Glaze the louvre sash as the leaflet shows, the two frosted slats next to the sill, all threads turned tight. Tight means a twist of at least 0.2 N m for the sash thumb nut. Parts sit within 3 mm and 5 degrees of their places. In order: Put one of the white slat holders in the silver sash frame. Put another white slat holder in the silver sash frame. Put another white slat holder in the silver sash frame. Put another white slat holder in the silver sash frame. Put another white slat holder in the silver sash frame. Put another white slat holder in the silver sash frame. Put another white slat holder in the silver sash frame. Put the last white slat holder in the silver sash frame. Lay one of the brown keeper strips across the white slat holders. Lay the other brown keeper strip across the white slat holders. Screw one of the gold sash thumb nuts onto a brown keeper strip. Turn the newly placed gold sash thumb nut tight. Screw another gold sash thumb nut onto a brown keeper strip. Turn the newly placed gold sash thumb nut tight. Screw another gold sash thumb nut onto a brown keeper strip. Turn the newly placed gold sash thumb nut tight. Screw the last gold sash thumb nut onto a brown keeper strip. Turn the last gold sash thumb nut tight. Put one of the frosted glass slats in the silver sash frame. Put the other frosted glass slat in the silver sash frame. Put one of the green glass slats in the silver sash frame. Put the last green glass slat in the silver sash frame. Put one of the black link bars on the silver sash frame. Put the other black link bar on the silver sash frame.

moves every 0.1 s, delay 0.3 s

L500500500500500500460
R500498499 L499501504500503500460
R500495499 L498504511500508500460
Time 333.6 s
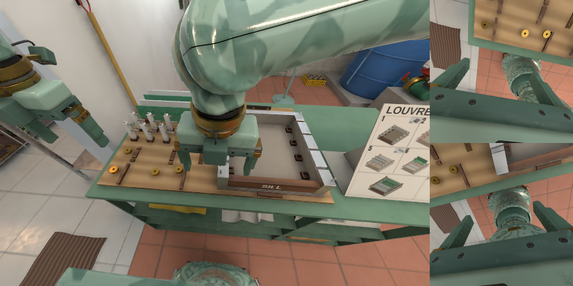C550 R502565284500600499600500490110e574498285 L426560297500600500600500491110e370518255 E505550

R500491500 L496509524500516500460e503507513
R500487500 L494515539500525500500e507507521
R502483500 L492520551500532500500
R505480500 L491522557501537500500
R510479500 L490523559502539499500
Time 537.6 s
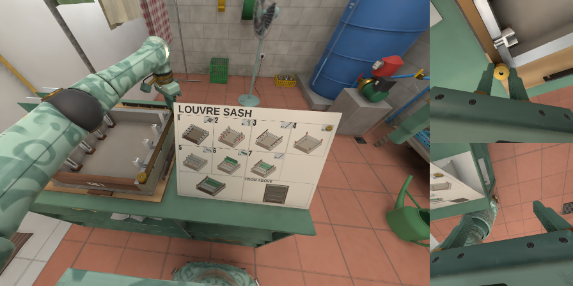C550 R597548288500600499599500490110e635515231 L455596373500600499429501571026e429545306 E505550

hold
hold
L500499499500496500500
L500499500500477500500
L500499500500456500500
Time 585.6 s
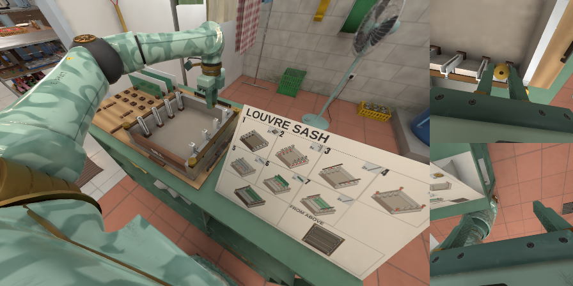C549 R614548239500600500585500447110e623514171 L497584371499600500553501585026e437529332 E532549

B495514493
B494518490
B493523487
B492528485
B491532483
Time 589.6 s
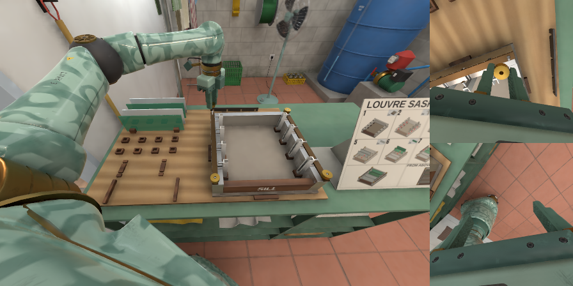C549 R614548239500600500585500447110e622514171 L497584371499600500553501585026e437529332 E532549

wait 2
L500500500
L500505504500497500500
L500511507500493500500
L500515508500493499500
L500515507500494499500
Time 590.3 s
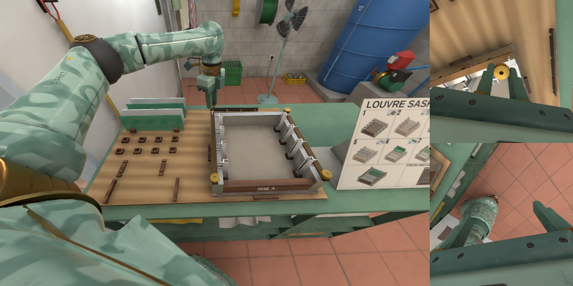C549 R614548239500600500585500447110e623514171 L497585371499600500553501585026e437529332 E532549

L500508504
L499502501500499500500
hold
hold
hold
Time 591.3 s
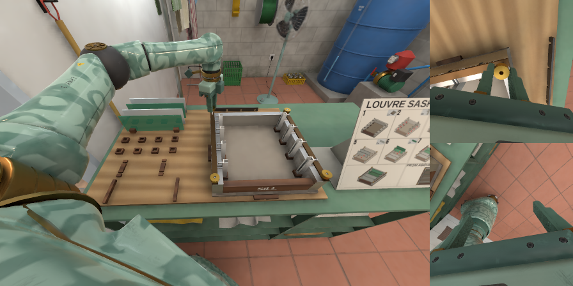C549 R614548239500600500585500447110e623514171 L497592375500600499544501590026e439532333 E532549

L500505499
L500505500
L500504500
hold
hold
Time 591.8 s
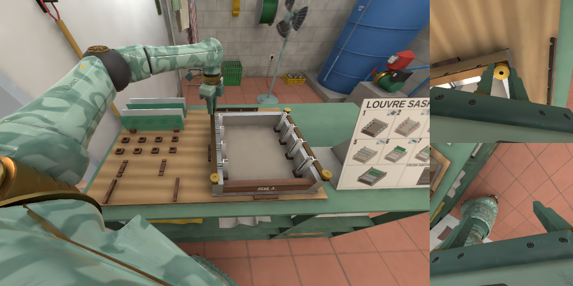C549 R614548239500600500585500447110e623514171 L497595375500600500544500590026e439534333 E532549

L499500500500524500500
L499501499501548500500
L499501500501556500500
L500501500500557500500
L500501500500557500500
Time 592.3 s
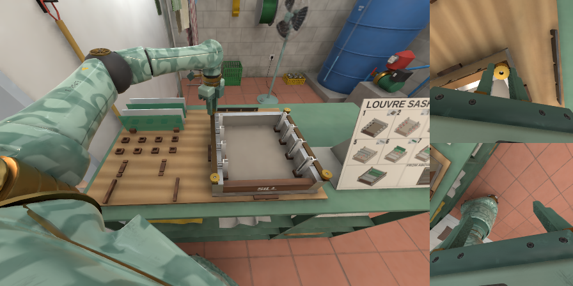C549 R614548239500600500585500447110e622514171 L497595375500600500573500569026e439536333 E532549

L500501500501557500500
L500501500501558500500
L500501500501557500500
L500501499501557500500
L500501499500557500500
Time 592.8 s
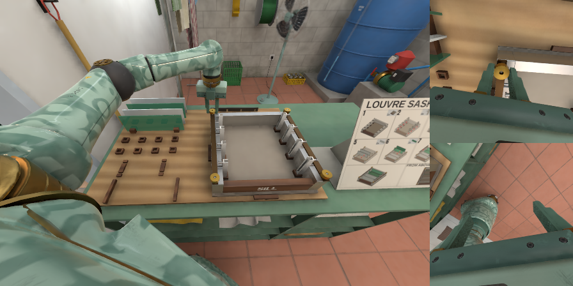C549 R614548239500600500585500447110e623514171 L497595375500600501595500468026e439541333 E532549

L500501499500557500500
L500501499501558500500
L500501499501558500500
L500501499500557500500
L500501499500557500500
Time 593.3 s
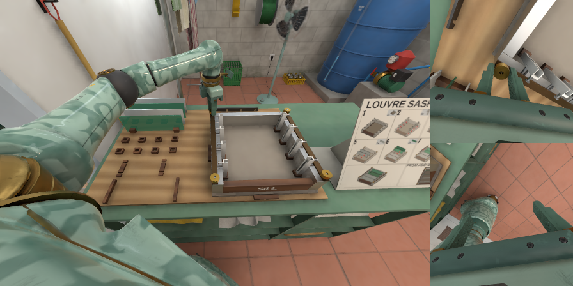C549 R614548239500600500585500447110e623514171 L497595375500600501516501401026e439546332 E532549

L500501499501558500500
L500501499501558500500
L500501498500557499500
L500502498500557499500
L500502498501557499500
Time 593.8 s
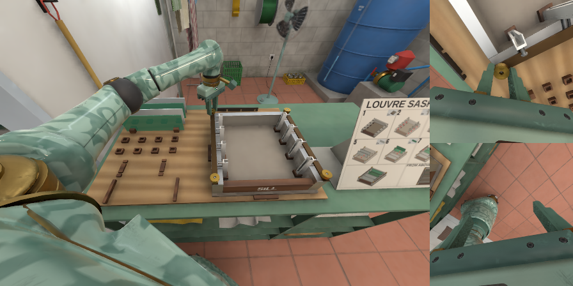C549 R614548239500600500585500447110e623514171 L497595375500600500420500440026e441551332 E532549

L500502498501557500500
L500502498500557500500
L500502498500558500500
L500502498500558500500
L499502498500558500500
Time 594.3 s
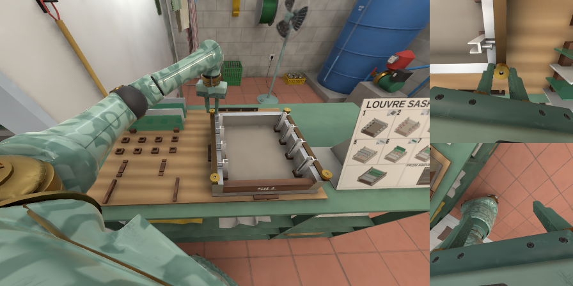C549 R614548239500600500585500447110e623514171 L497595375500600500405500532026e442555331 E532549

L499502498500553499500
L499502498499533500500
L500502498499512500500
hold
hold
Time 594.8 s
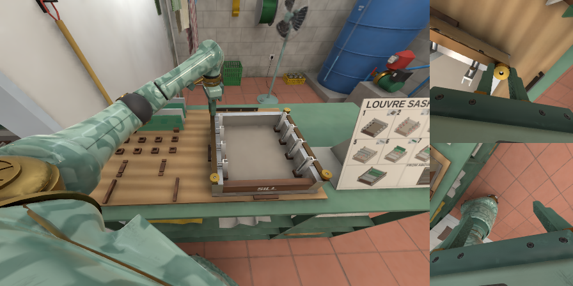C549 R614548239500600500585500447110e622514171 L497595375500600500480500598026e445560330 E532549

L500499500500500500500
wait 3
L500499500500500500510
L500499500500500500509
L500500499500498500500
L499501498499481500500
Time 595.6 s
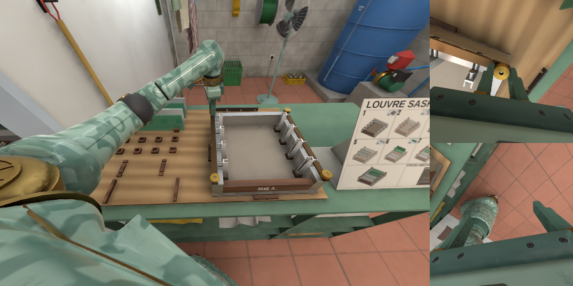C549 R614548239500600500585500447110e623514171 L497595375500600500482500598030e445560330 E532549

L499502498499459500500
L499501499499447500500
L500499500500444501500
L500499500500444501500
L500499500500445500500
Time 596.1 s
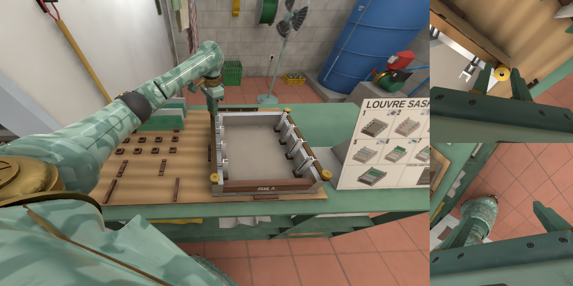C549 R614548239500600500585500447110e623514171 L497596375500600499436501577035e443558331 E532549

L499499500499445500500
L499499499499444500500
L500499499500444500500
L500499500500445500500
L500499500500445500500
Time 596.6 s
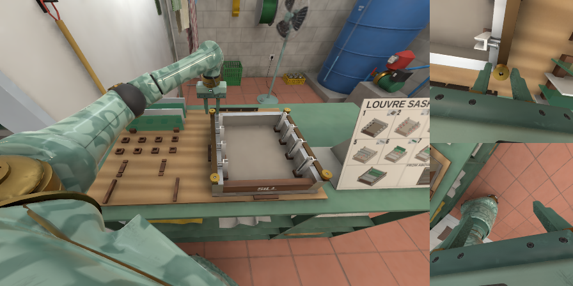C549 R614548239500600500585500447110e623514171 L497596375500600499400500492035e442553331 E532549

L500500500499445500500
L500499500499445500500
L500499499499444500500
L500499499500444500500
L499499500500445500500
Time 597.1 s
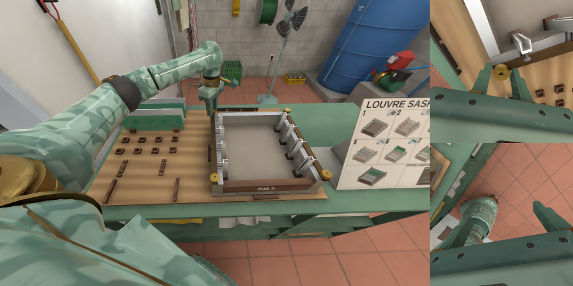C549 R614548239500600500585500447110e623514171 L497596375501600500458500409035e440549332 E532549

L499499500499445500500
L500499500499444500500
L500499499499445500500
L500499499499445500500
L499500500500445500500
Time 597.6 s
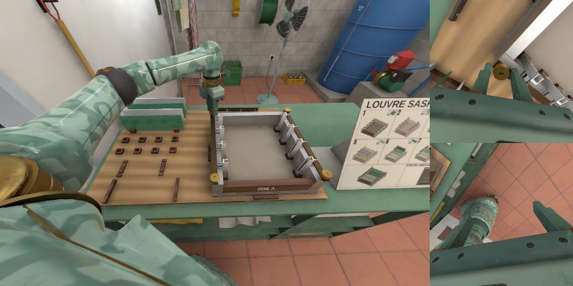C549 R614548239500600500585500447110e623514171 L497596375500600501567501426035e439543333 E532549

L500499500500445500500
L500499499499445500500
L500499499499444500500
L500499500500444500500
L499499500500446500500
